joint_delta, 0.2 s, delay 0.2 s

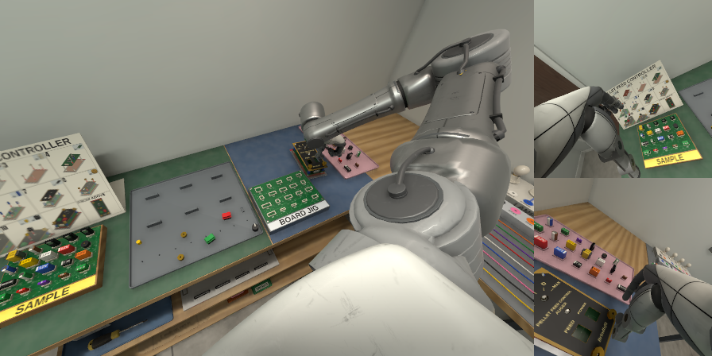R joints 58 96 -92 120 65 -87 159, 420 -616 99, 0 0 -100, -42 -91 0, 14, tips 16 29 122, 18 72 123, 7 47 80, -11 44 71. L joints 52 73 -16 126 73 -100 54, 579 344 417, 0 0 -100, -100 0 0, 104, tips 9 10 133, 25 -112 135, 6 -113 135, -11 -113 131. Torso joints 822. Base. Head -39 48. Camera 116 -51 638, 51 -42 -75, -63 -77 0

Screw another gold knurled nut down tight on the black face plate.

R496504499498498508496501t500500500i500500500m500500499r500500500 L507498497507501494508500 B489464522 E501500
